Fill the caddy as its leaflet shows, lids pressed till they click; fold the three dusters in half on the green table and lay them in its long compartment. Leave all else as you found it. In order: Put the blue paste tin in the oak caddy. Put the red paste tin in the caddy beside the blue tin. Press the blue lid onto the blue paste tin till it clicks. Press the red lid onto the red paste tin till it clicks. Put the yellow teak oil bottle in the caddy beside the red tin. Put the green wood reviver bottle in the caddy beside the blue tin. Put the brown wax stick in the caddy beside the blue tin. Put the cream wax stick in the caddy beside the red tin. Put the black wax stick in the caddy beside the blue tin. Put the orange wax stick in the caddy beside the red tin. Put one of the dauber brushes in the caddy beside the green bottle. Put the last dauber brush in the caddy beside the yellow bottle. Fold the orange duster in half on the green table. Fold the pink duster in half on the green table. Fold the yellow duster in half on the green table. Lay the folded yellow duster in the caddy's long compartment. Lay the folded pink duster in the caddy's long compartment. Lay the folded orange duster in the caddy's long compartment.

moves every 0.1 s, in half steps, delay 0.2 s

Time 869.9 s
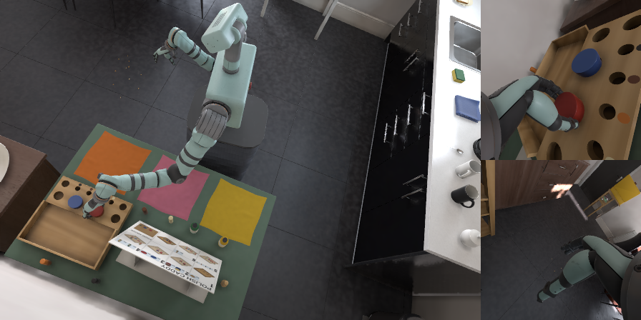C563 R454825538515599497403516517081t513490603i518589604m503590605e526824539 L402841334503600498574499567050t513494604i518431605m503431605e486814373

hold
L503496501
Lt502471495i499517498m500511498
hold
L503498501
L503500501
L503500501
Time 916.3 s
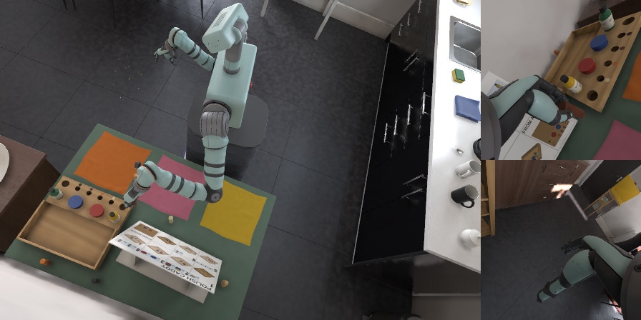C563 R454825538515599497403516517081t513490603i518589604m503590605e526824540 L440819341500600500568500574012t512476604i518450605m503451605e525807351

L415492531499506503500
L413494530501506502500
L412496528501508502500
L414498525501510502500
L412502521501510504500e433476508
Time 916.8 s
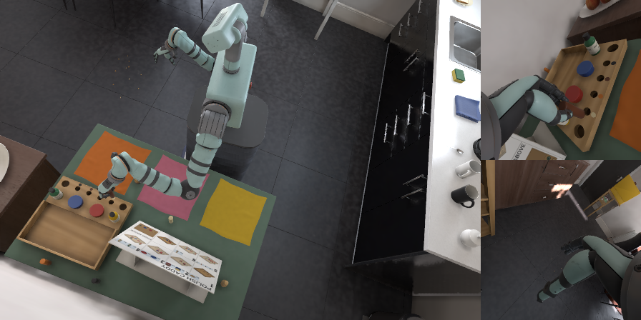C563 R454825538515599498403516517081t513490603i518589604m503590605e526824540 L418818348501600500572500570012t512476604i518450605m503451605e500806353

L413508519501512504500
L429522514
L448538509
L468536507499502503500
L485524505
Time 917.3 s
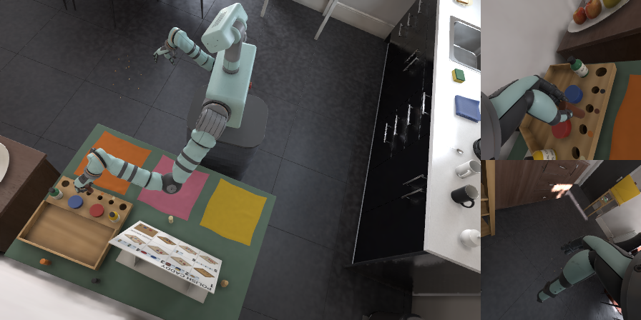C563 R454825538515599498403516517081t513490603i518589604m503590605e526824539 L392822354501600501577499563012t512476604i518450605m503451605e482800356

L497514503
hold
hold
L503496501501500502500
hold
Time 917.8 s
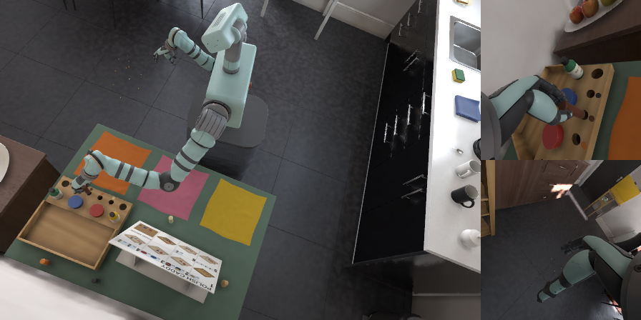C563 R454825538515599497403516517081t513490603i518589604m503590605e526824539 L389827354500600500578500563012t512476604i518450605m503451605e479800358

hold
L502498499
L502500499
L503502501
L503504501501500502500
L502506499
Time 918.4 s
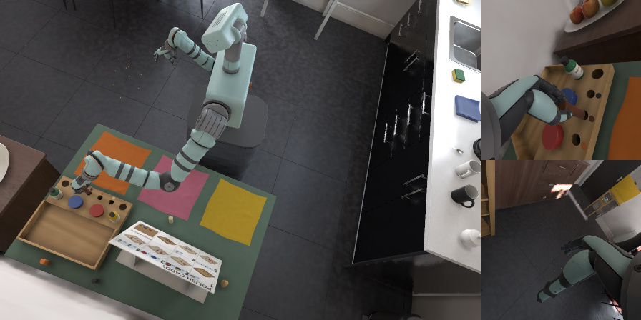C563 R454825538515599497403516517081t513490603i518589604m503590605e526824539 L389828354499600500578500563012t512476604i518450605m503451605e480800358

L502506499501500502500
L503506501
L503506501
L503506501
L503506501
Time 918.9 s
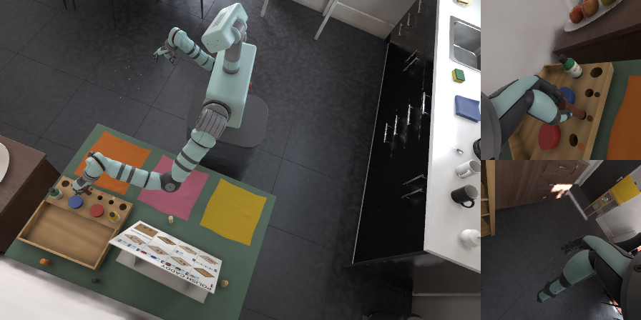C563 R454825538515599497403516517081t513490603i518589604m503590605e526824539 L389830354498600501578501563012t512476604i518450605m503451605e481801358

L503506501
L503506501
L503506501
L502506499
L502506499t503485495i498512495m501506497
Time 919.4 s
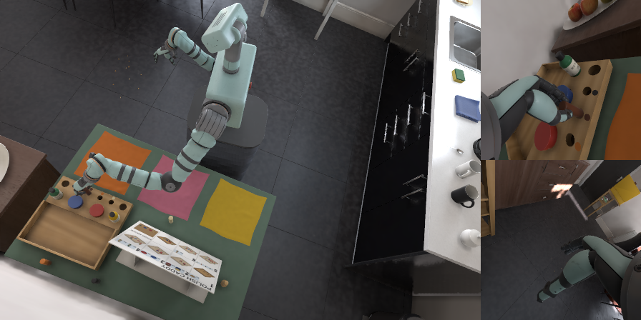C563 R454825538515599497403516517081t513490603i518589604m503590605e526824539 L389833354498600501578501563012t512476604i518450605m503451605e481802359

L503504501
L503502501
L503500501i500511496m500505498
hold
hold
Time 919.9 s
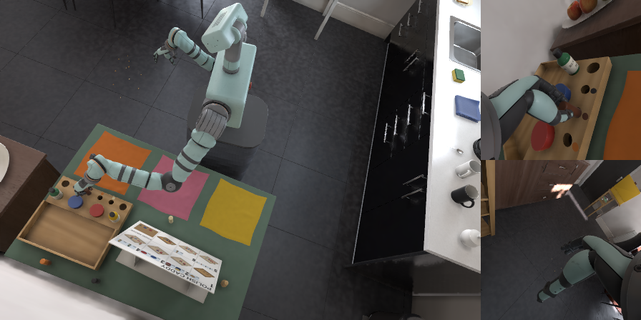C563 R454825538515599497403516517081t513490603i518589604m503590605e526824539 L389836354498600501578501563013t514476604i516450605m504451605e482802359

Lt501486496i500509496m500504498
Lt500494499i500504499m500502499
Lt500501500i499500500m500499500
Lt500501500i499499500
Lt500502500i500498500m500498500
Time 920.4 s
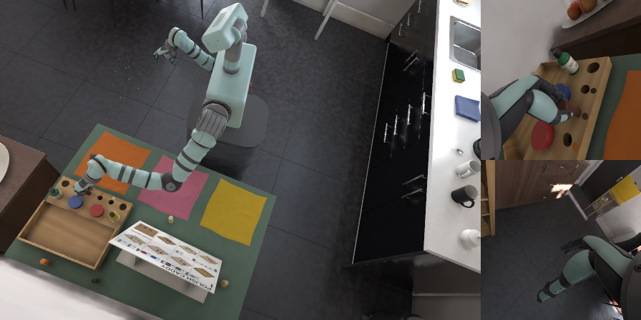C563 R454825539515599497403516517081t513490603i518589604m503590605e526824539 L389836354498600501578501563014t513477604i518449605m503451605e482802359

Lt500502500i500498500m500497500
Lt500504500i500495500m500495500
Lt500507500i500491500m500490500
Lt500504500
Lt500501500
hold
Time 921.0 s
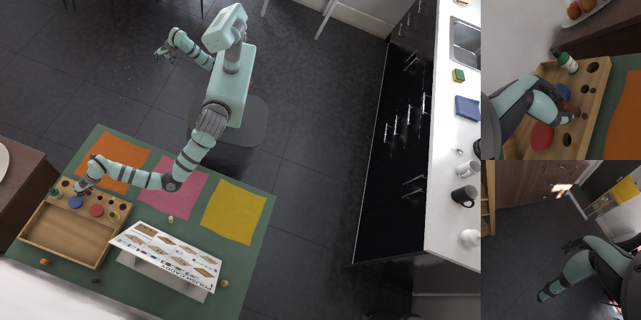C563 R454825538515599497403516517081t513490603i518589604m503590605e526824539 L389836354498600501578501563025t513482604i517444605m503445605e482802359

hold
Lt499500500
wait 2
L503484501t500504500i500496500m500495500
L504468501
L515446499
L530432494
